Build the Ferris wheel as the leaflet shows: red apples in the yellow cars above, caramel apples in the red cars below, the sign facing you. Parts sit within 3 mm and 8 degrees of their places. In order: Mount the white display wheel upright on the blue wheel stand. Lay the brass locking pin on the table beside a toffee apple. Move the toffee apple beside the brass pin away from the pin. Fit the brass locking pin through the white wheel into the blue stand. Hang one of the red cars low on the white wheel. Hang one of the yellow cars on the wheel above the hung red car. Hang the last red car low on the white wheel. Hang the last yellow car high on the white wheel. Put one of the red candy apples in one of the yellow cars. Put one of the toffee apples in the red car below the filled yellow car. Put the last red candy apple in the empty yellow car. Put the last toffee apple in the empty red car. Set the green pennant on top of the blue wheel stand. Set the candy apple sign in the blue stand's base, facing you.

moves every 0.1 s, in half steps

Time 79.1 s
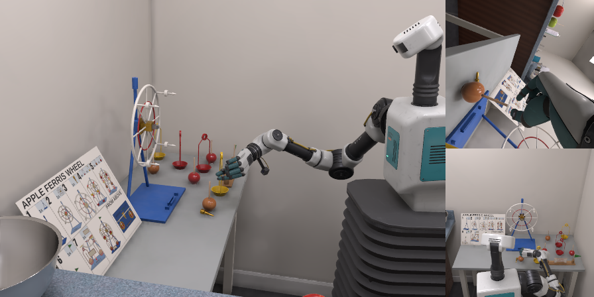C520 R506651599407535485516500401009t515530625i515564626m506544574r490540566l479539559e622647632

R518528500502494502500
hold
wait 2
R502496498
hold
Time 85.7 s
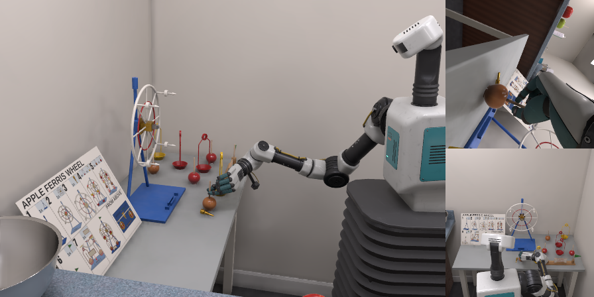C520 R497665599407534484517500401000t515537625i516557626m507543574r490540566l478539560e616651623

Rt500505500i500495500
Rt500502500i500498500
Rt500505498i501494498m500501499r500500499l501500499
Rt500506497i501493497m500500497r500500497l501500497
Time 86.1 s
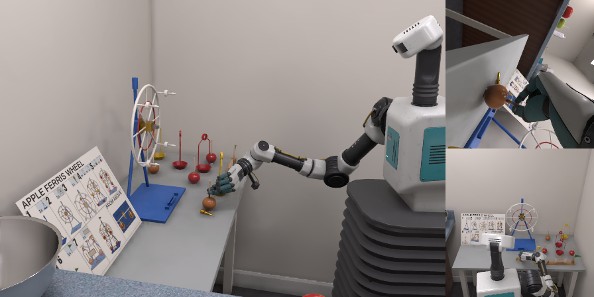C520 R498665599407534484517500401000t515538625i516555626m507543573r490540565l479539559e616651623

Rt501508497i502491497
Ri501492498m500500497r500500497
Rt501508498m500500497r500500497l500501498
Rm500500497
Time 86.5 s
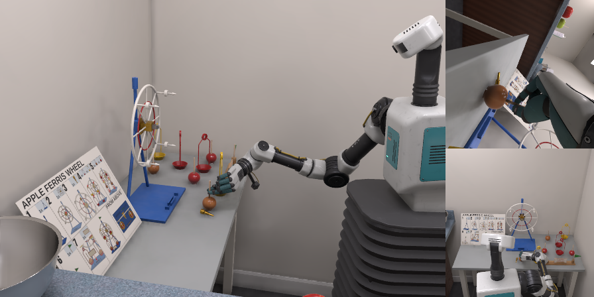C520 R497665599407534484517500401000t515538624i516555626m507543569r490540562l479539556e616651623

hold
Rm500501498r500501498l500501498
R501494496
R501478494
R499460485
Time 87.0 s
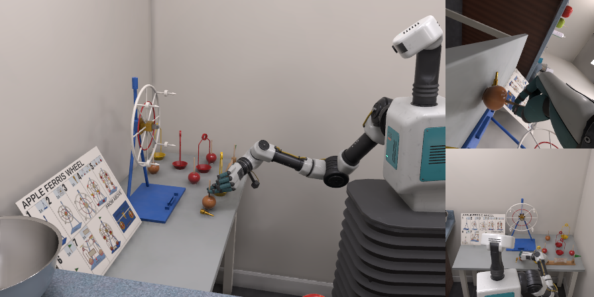C520 R497663598407534484516500401000t515538625i516555626m507544567r490541559l478541554e616651623

R493454464
R486458438
R481474423
R478486414
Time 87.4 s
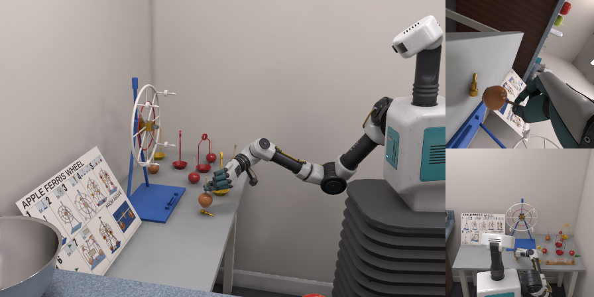C520 R494656586407534484517500401000t515538625i516555626m507544567r490541559l478541554e611654614

R480496416
R481498421
R483504431
R487510442
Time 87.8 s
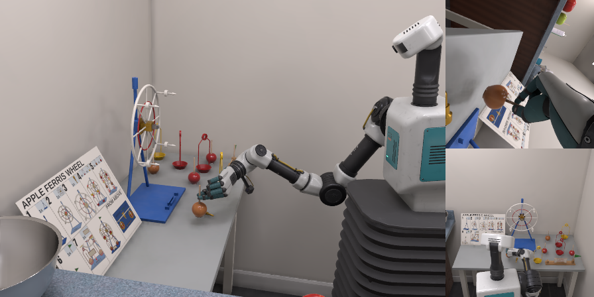C520 R489657570407534484517500401000t515538625i516555626m507544567r490541559l478541554e606657596

R491516455
R493518464
R493520472
R498520481
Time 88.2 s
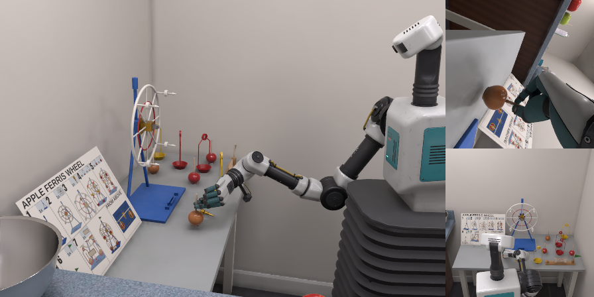C520 R487662563407534484516500401000t515538625i516555626m507544567r490541559l478541554e604657588

R500512492
hold
R502496498
hold
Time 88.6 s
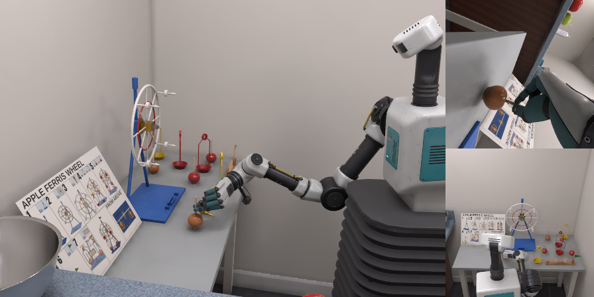C520 R487664563407534484517500401000t515538625i516555626m507544567r490541559l478541554e605657587

hold
hold
R502500502498500500500
R501504504494500499500
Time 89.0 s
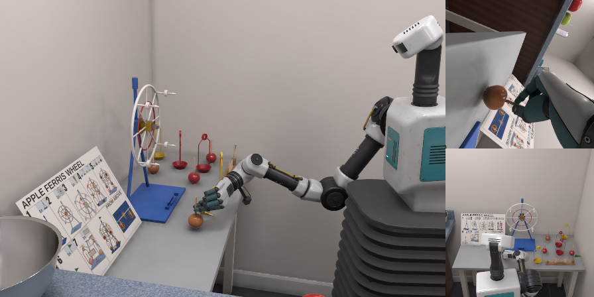C520 R487664563407534484517499401000t515538625i516555626m507544567r490541559l478541554e605657587

R502506502
R500504500
hold
R502498498
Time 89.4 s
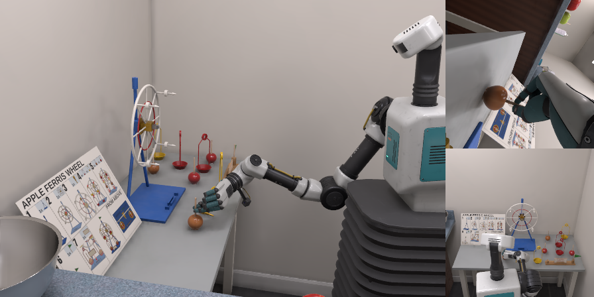C520 R487665563407534483517497401000t515538625i516555626m507544567r490541559l478541554e605657588

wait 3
Rt501504499i501496499
Rt501500500i500499500
Rt500498500i500502500
Rt500496500i499504500
